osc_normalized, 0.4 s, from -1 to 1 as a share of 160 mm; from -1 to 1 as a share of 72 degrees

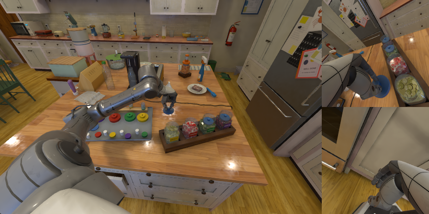R -19 -318 472, 0 0 -100, -93 -37 0, 30, tips 15 28 134, 25 74 135, 6 74 135, -11 74 131. L 580 318 1150, -1 1 -100, -91 42 1, 3, tips 16 -37 134, 17 -63 135, 7 -49 67, -11 -47 60. Base. Head 35 40. Camera 123 50 1598, 63 44 -65, 57 -82 0

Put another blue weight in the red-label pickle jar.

[0.001, -0.002, -0.002, 0.000, 0.000, 0.000, 0.43, 0.000, 0.000, 0.000, 0.000, 0.000, 0.000, 0.000, 0.000, 0.000, 0.000, 0.000, 0.000, 0.246, -0.568, 0.157, 0.000, 0.002, -0.135, 1.00, 0.000, -0.002, -0.006, 0.000, 0.000, 0.000, 0.000, 0.000, 0.000, 0.000, 0.000, 0.000, 0.000, 0.000, 0.000, 0.000, 0.000]
